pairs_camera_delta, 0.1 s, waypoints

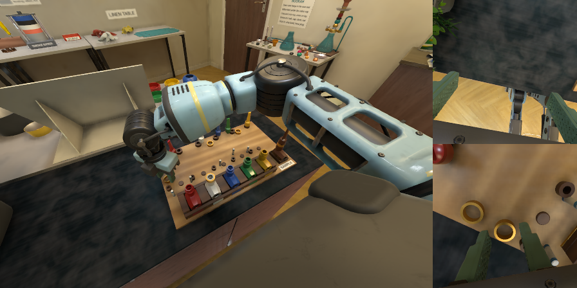R -166 107 478, 0 67 74, 93 27 -24, 36. L -375 106 176, 0 67 74, 88 -36 32, 110. Base. Head -29 48. Camera 463, 0 -67 -74

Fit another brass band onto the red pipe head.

R: position x=+0 y=+7 z=+7 rotation rx=+0.1 ry=+0.5 rz=+0.2 | L: position x=+0 y=+0 z=+0 | base forward=+0 left=+0 turn_left=+0.0 | head pan=+0.6 tilt=-0.1
